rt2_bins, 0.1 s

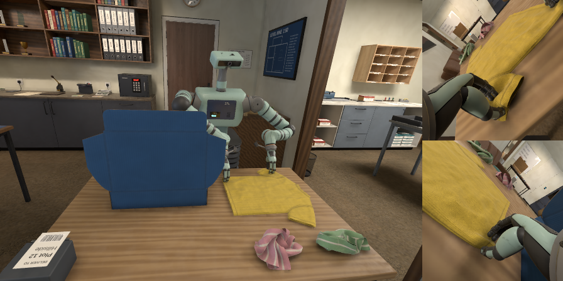R 474 -24 13, 0 0 -100, 100 -1 0, 23, tips 13 22 105, 18 57 105, 3 57 105. L 399 251 14, 0 0 -100, -100 0 0, 24, tips 12 -20 105, 18 -57 105, 4 -57 105. Base. Camera 1380 -241 566, -93 14 -35, 13 99 5

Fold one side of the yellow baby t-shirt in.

0 129 128 128 128 128 128 207 128 128 128 128 127 128 128 127 128 129 128 128 128 128 128 209 128 127 128 128 129 128 128 129 128 128 128 128
